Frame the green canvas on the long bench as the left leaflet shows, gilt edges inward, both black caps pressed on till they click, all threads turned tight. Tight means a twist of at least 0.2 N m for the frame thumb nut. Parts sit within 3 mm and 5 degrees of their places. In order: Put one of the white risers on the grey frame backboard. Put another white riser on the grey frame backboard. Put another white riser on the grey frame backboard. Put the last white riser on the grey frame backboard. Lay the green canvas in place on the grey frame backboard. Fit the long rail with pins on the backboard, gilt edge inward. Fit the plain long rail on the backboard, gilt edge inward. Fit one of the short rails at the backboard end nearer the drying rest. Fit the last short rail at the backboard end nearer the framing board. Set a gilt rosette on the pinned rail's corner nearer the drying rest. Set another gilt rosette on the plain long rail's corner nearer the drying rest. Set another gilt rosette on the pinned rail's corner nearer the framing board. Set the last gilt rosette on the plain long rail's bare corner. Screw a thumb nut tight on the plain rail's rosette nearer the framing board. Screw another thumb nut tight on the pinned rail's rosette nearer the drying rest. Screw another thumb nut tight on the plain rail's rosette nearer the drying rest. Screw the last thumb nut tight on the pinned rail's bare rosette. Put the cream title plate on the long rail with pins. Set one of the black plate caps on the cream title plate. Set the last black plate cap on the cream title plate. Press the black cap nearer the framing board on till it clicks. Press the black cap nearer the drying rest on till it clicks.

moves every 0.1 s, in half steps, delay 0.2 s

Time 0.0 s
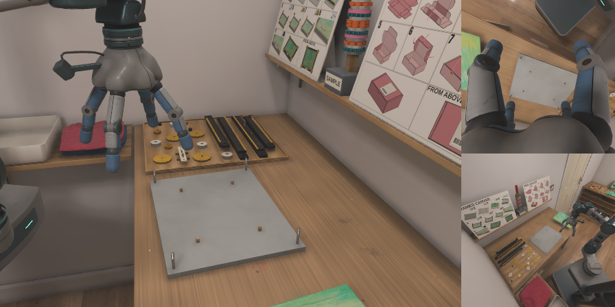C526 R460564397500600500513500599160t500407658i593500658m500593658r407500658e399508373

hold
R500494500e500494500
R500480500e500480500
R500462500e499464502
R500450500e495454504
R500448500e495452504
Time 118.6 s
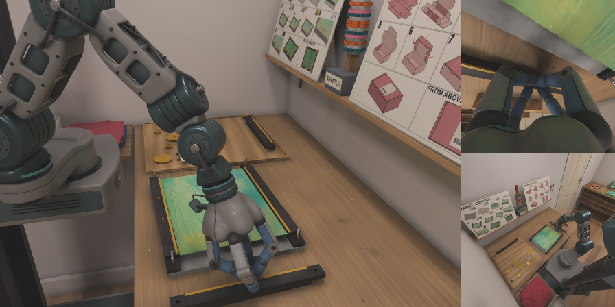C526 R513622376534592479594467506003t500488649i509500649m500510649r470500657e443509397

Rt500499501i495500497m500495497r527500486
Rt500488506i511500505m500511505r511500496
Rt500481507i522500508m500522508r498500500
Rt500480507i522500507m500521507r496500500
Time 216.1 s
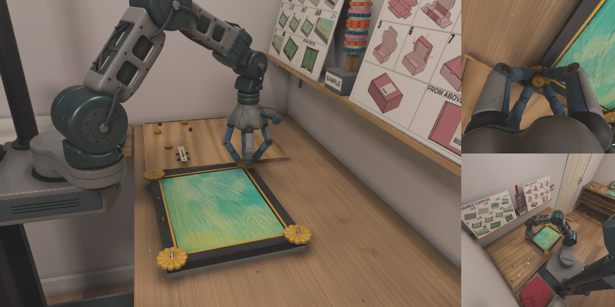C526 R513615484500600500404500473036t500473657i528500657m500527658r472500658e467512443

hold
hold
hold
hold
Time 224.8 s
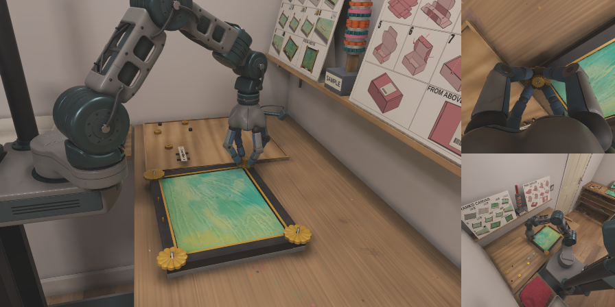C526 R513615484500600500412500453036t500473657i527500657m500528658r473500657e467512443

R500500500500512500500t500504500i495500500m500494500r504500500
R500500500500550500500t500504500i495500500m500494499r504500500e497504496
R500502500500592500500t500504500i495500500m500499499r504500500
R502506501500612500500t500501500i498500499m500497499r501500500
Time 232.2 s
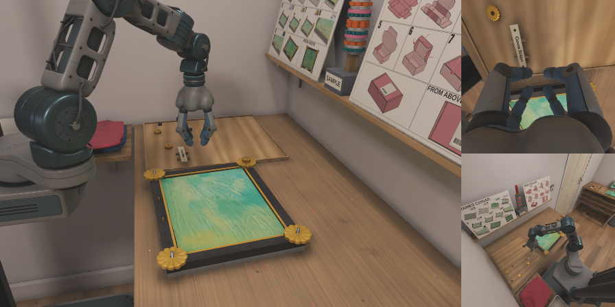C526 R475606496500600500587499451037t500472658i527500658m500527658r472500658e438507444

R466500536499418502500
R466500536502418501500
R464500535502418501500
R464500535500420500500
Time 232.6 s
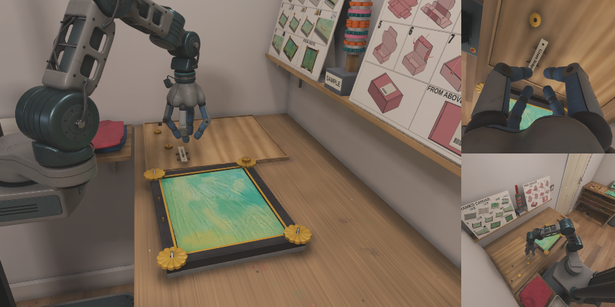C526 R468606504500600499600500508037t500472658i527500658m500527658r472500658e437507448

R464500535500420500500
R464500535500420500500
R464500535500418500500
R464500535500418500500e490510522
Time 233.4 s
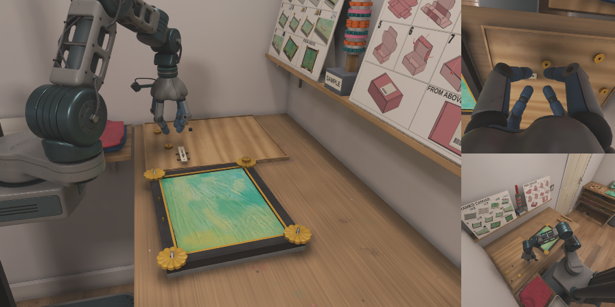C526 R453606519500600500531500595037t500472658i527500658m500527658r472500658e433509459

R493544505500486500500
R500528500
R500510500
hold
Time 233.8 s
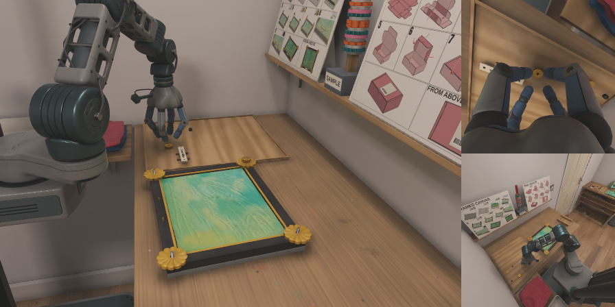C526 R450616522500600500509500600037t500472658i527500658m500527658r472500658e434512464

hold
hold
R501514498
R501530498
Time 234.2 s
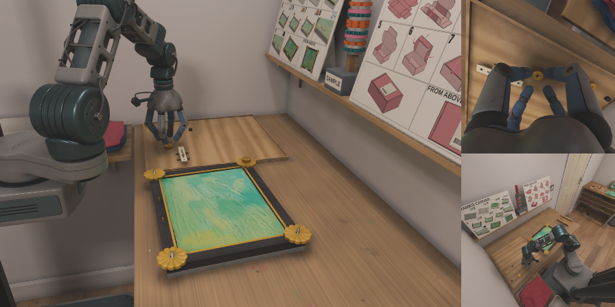C526 R450616522500600500509500600037t500472658i527500658m500527658r472500658e434512463

R501534498
R500528500
R500516500502498501500
R500506500
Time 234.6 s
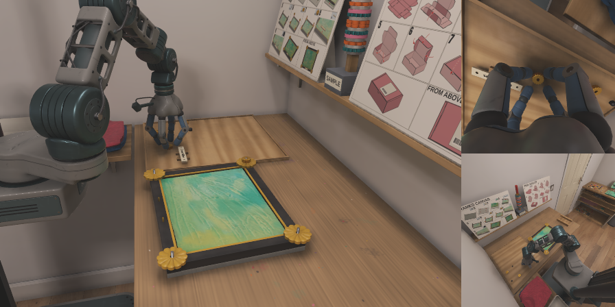C526 R450621521500600500509500600037t500472658i527500658m500527658r472500658e434513465

hold
Rt500501500
hold
hold
Rt500506500i495500500m500494500r505500500
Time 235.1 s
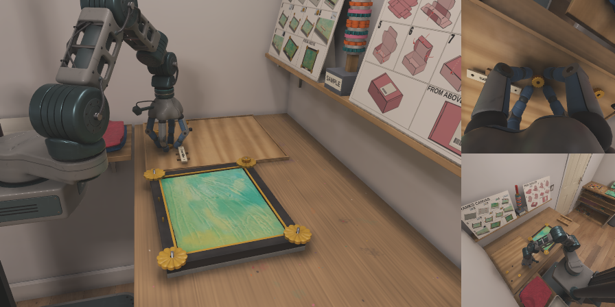C526 R450623521500600500509500600036t500472658i527500658m500527658r472500658e435514466

hold
Rt500506500i495500500m500494500r505500500
Rt500507499i495500500m500494500r505500500
Rt500507499i495500500m500494500r505500500
Rt500508499i494500500m500498500r503500500
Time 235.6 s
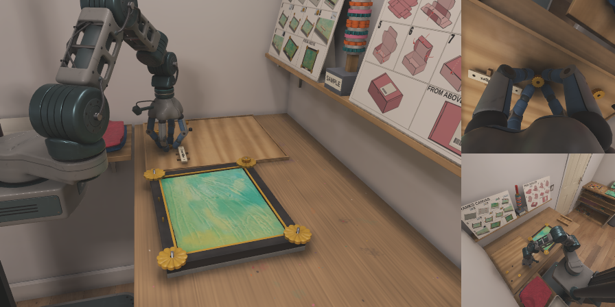C526 R450623521500600500509500600027t500476658i522500658m500522658r477500658e435514466

Rt500505498i494500497m500494497r506500497
Rt500510494i486500492m500484492r516500492
Rt500516491i478500487m500475486r524500487
Rt500517491i477500486m500475485r525500486
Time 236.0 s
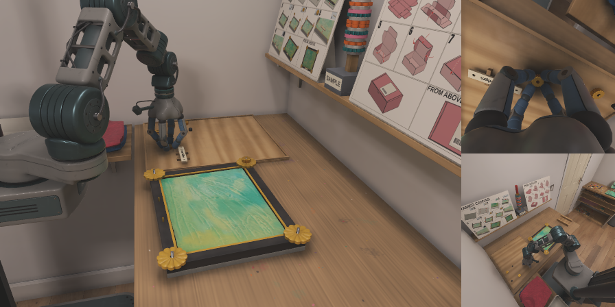C526 R450623521500600500509500600022t500479658i520500658m500520658r479500658e435514466

R500486500t500516492m500476486r524500486
R500458500
R501430494i478500487
R504418481500498500500
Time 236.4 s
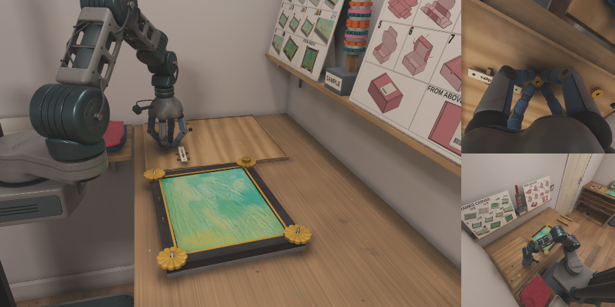C526 R450621521500600500509500600020t500480657i519500657m500519657r480500657e435514465

R510426457500496500500
R515446428500492500500
R518470407498488499500
R519488396497486501500
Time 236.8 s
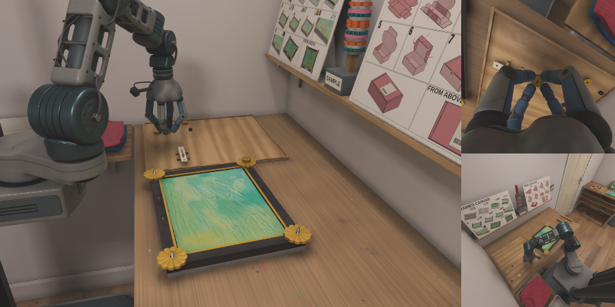C526 R452605513500600501505499600020t500480657i519500657m500519657r480500657e432505452

R521498393499486502500
R522500391500486500500
R522500391498486499500
R521500393497486501500
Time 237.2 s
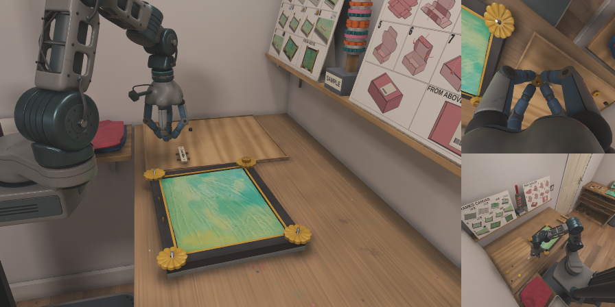C526 R455603493500600501497499600020t500480657i519500657m500519657r480500657e430501439

R521500393499486502500
R521500393500486500500
R521500393498486499500
R521500393498486499500
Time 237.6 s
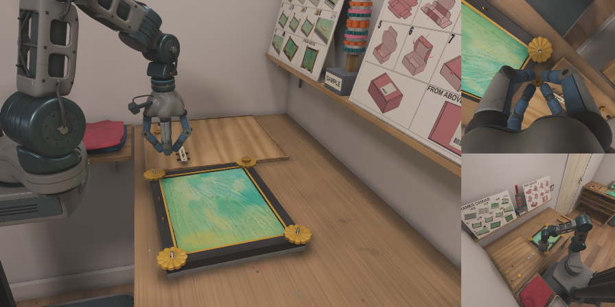C526 R460603468500600501485499599020t500480657i519500657m500519657r480500657e423497420

R521500393498486499500
R521500393498486499500
R521500393499486502500
R521500393499488502500
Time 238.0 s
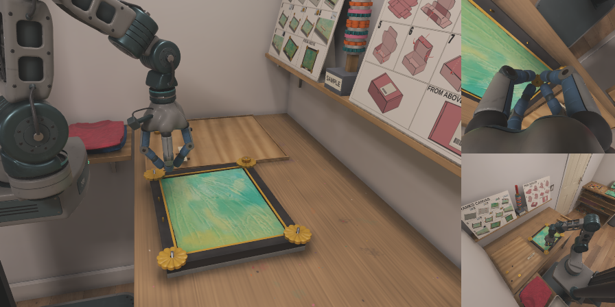C526 R464603448500600501476499597020t500480657i519500657m500519657r480500657e419496412

R521500393498486499500
R521500393498486499500
R521500393498486499500
R521500393498486499500e495508472
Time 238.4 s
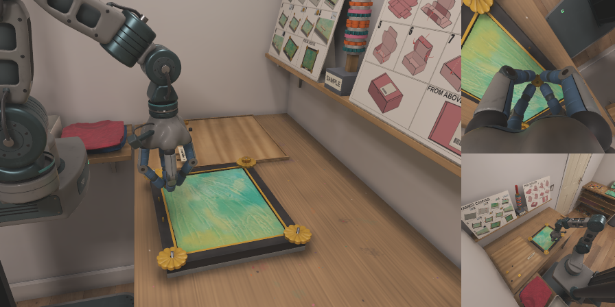C526 R468603423500600501465499594020t500480657i519500657m500519657r480500657e413496403

R521500393498486499500
R519500392500486500500
R522502395500486500500
R521508397498486499500
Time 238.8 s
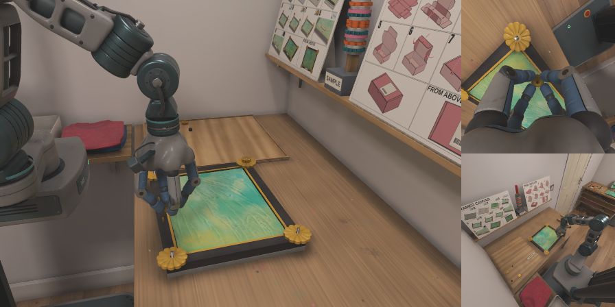C526 R472604400499600501456499590020t500480657i519500657m500519657r480500657e413498397

R514518421498490499500
R508532461
R503532490
R500518500
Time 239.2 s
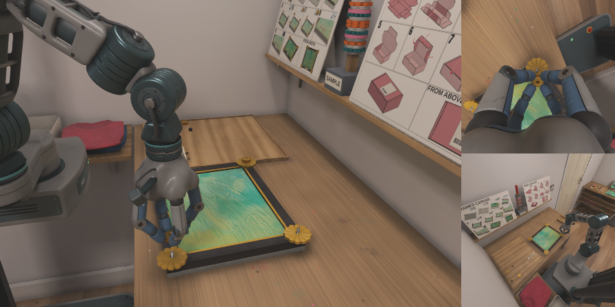C526 R475607384499600501450499586020t500480657i519500657m500519657r480500657e418500392

R499504502
hold
hold
hold
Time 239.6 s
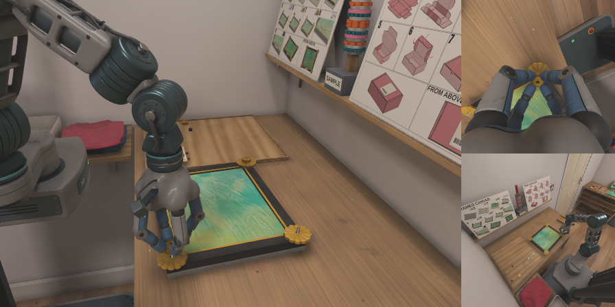C526 R475610384500600500450499587020t500480657i519500657m500519657r480500657e419501392

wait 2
R500502500500478500500
R500504500500454500500
R498506499500436500500t500515492i478501487m499475485r524501486
R498508499501430498500
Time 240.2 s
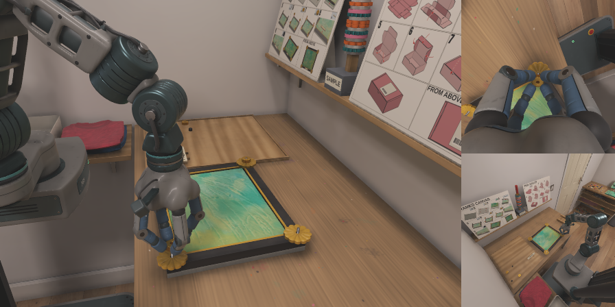C526 R475610384500600500441500581020t500480657i519500657m500519657r480500657e419501392

R497508501501436498500
R497508501498450499500
R499514502498470499500
R500520500
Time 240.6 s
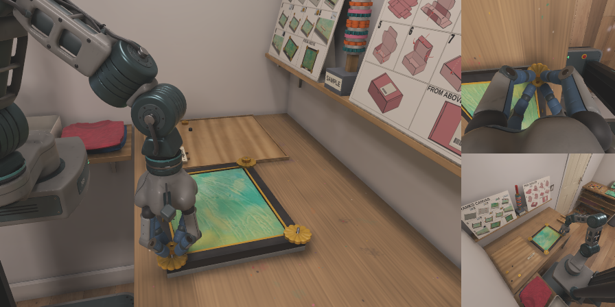C526 R475612384500600500411500546020t500480657i519500657m500519657r480500657e420501392

hold
hold
hold
R500504500500548500500e499506497
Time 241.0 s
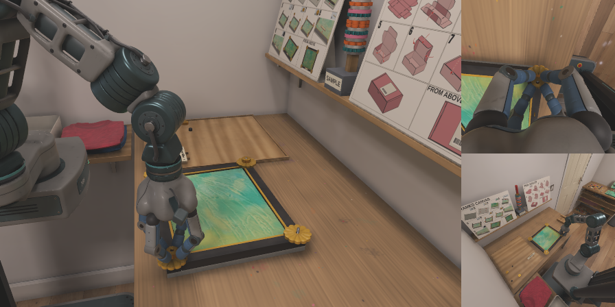C526 R475614384501600500407501538020t500480657i519500657m500518657r480500657e421502392

R500504500500596500500
R500502500500620500500
R500504500502622501500
R498502499500622500500
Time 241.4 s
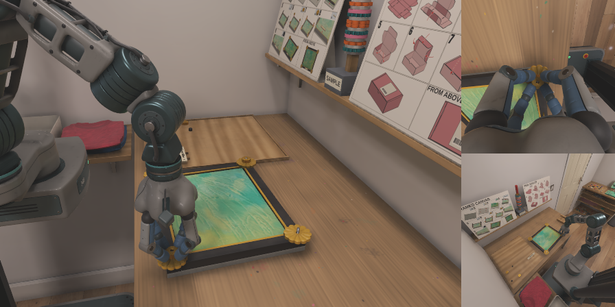C526 R475614384501600500431501573019t500480657i519500657m500518657r480500657e421502392

R498502499500622500500
R498504499500622500500
R498502499502622501500
R500502500502622501500e504502500
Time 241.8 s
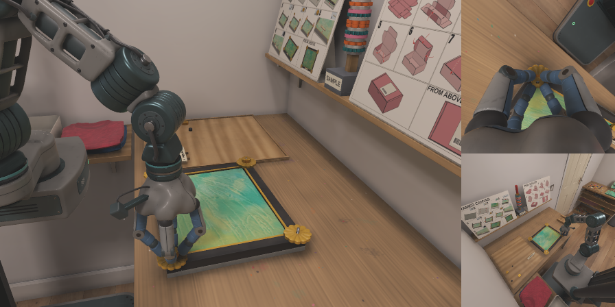C526 R475614384501600500500500600019t500480657i519500657m500519657r480500657e421501392

R500502500499620502500
R498502499499620502500
R498504499500622500500
R498502499500622500500
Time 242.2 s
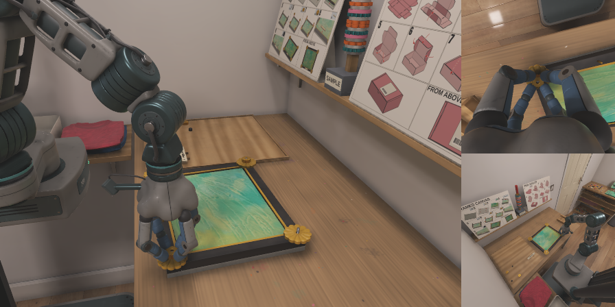C526 R475614384500600500583500556019t500480657i519500657m500519657r480500657e423501393

R498502499502620501500t500514493i478501487m499475485r524501486
R498502499502620501500i478501487m499475485r524501486e503500499
R498502499500620500500i478501487m499475485r524501486
R497502501500620500500i478501487m499475485r524501486
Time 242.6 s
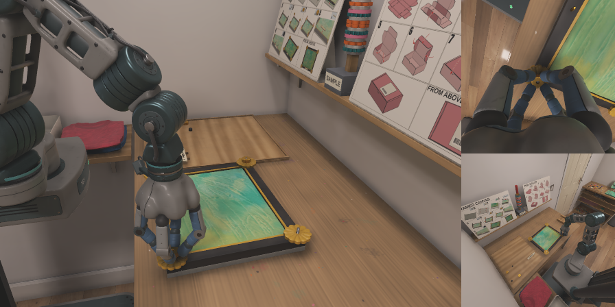C526 R476614384500600500599500484020t500480657i519500657m500519657r480500657e423500394

R497502501500620500500i477501487m499475485r524501486
R497502501502620501500i478501487m499475485r524501486
R497502501502620501500i478501487m499475485r524501486
R499502502500620500500i478501487m499475485r524501486e505498503
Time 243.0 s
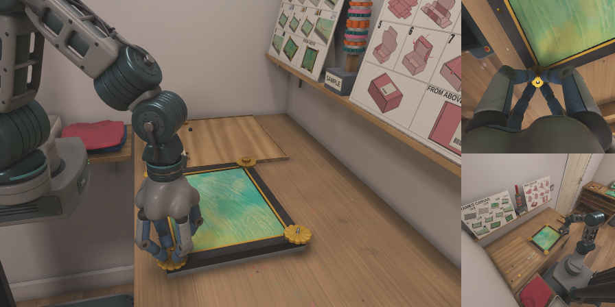C526 R475614384501600500543499410020t500480657i519500657m500519657r481500657e424499395

R499502502500620500500i477501487m499475485r524501486
R499502502500620500500i478501487m499475485r524501486
R499502502500620500500i478501487m499475485r524501486
R499502502500620500500i478501488m499475486r524501487
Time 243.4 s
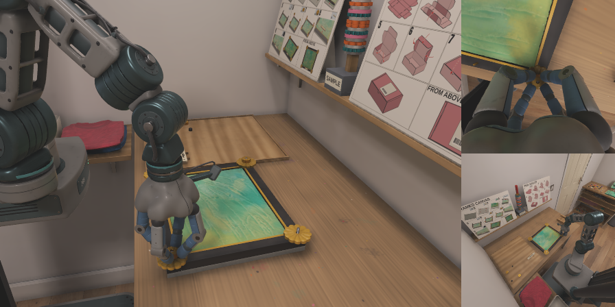C526 R475614383500600500459500409020t500480657i519500657m500518657r481500657e426499396

R500502500501620498500i478501487m499475485r524501486
R500502500500620500500i478501487m499475485r524501486e505498507
R500502500500612500500i478501487m499475485r524501486
R500502500500572500500i478501488m499475485r524501486
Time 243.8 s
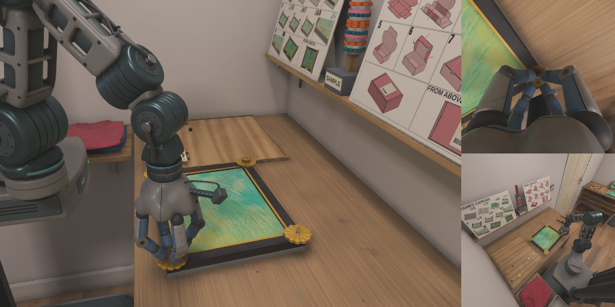C526 R475614384500600500404500472020t500480657i519500657m500518657r480500657e427498399

Ri478501488m499475485r524501486
Ri478501488m499475485r524501486
Ri478501488m499475486r524501486
Ri478501488m499475486r524501486
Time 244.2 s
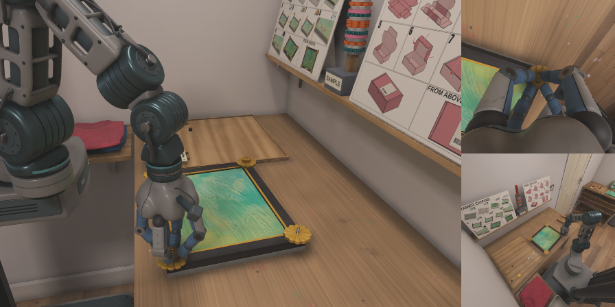C526 R475614384500600500401500514020t500480657i519500657m500518657r480500657e427498399

Rt500507497i488501495m500487494r513501494
Rt500500499i499500500m500500499r499500500
R500502500500498500500t500498500i502500500m500502500r498500500
R500502500500494500500t500496500i504500500m500504500r496500500
R500502500500468500500t500494500i506500500m500507500r495500500
R500500500500426500500i506500500m500507500r495500500
R500498500500394500500i504500500m500504500
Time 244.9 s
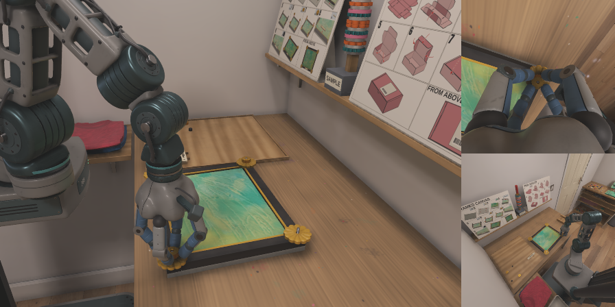C526 R475615384500600500400500505029t500475657i523500657m500523657r476500657e427498399

R500498500500382500500
R502498501500382500500
R500500500500382500500
R500500500500382500500e490506485
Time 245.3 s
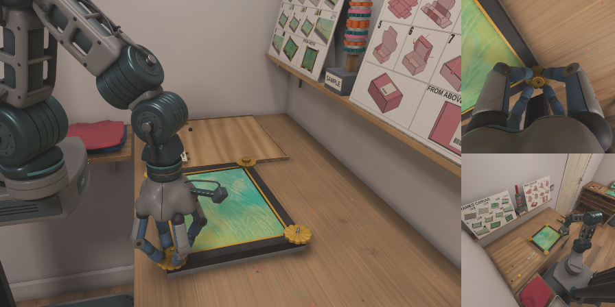C526 R475614384500600500420500440036t500472657i527500657m500527657r473500657e426498398

R500500500500382500500
R500500500500382500500
R502500501500380500500
R500500500500380500500
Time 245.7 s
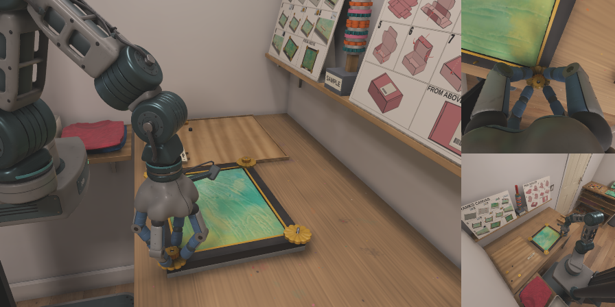C526 R475614384500600500503500400036t500472657i527500657m500527657r473500657e425499395

R498500499500382500500
R500500500500382500500
R502500501500382500500
R500500500500382500500
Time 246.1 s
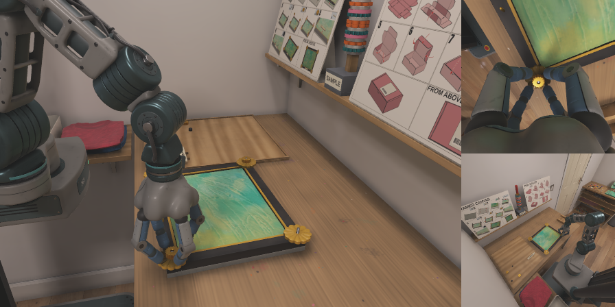C526 R475615384500600500571499429036t500472657i527500657m500527657r473500657e424499395

R498500499499382502500
R500500500499380502500
R500500500500380500500e493508492
R500500500500382500500
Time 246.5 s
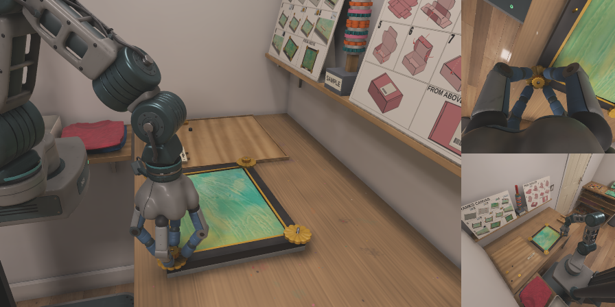C526 R475615384500600500598500518036t500472657i527500657m500527657r473500657e423500394

R500498500500382500500
R502500501500382500500
R500500500500382500500
R498500499500382500500
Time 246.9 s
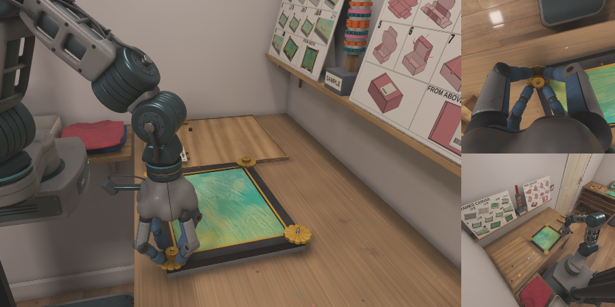C526 R475614384500600500551500586036t500472657i527500657m500527657r473500657e422501392

R500500500500380500500
R502500501500380500500
R500500500498382499500
R500500500498382499500
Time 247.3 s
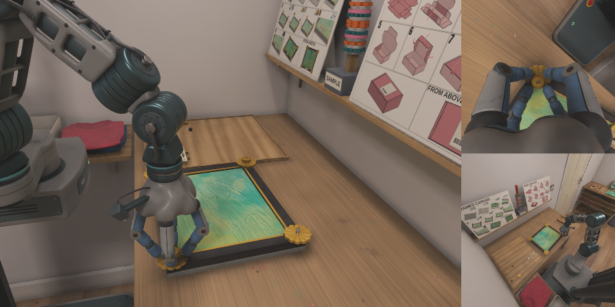C526 R475615384500600500478500598036t500472657i527500657m500527657r473500657e422502392

R500500500500382500500e493506496
R500500500500406500500
R498500499500452500500
hold
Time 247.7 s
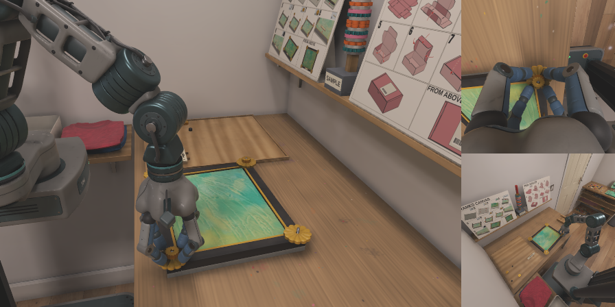C526 R475615384500600500410500544036t500472657i527500657m500527657r473500657e421503392

hold
R500500500
Rt500504500i496500500m500495500r505500500
hold
Rt500504500i496500500m500495500r505500500
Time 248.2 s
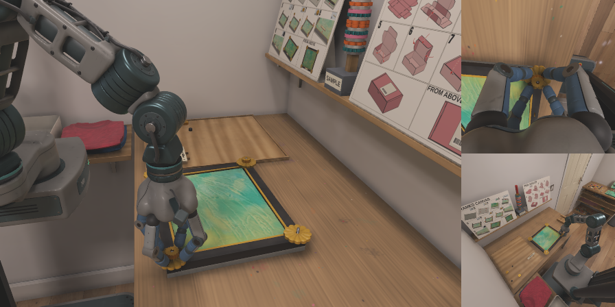C526 R475615384500600500408500538036t500472657i527500657m500527657r473500657e421503392

R500500500500504500500t500504500i495500500m500495500r505500500
R500500500500512500500t500504500m500495500r505500500
R500500500500550500500t500504500i495500500m500495500r501500500
R500500500500592500500t500502499i496500498m500495498r505500498
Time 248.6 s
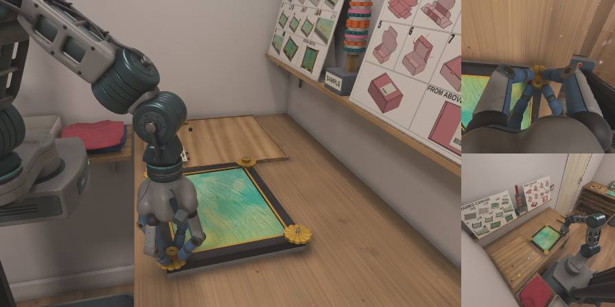C526 R475615384500600500408500539025t500477657i523500657m500522658r478500657e421503392

R500502500500614500500t500507496i487500494m500486493r514500493
R500500500500620500500t500513492i479500488m500478487r523500487
R501500498500620500500t500515492i477500487m500477486r524500486
R501500498500620500500t500514493e498500499
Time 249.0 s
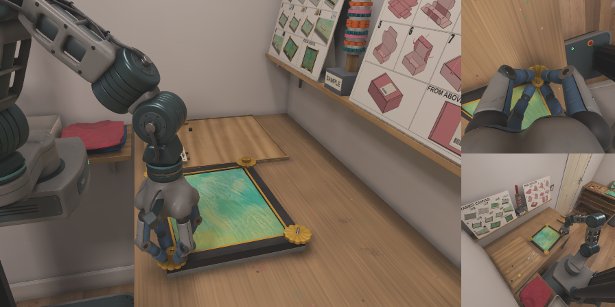C526 R475615384500600500442500581022t500479657i520500657m500519658r480500657e422502392

R501498498500618500500r523500487
R498498499500618500500
R498498499500620500500
R498498499500620500500
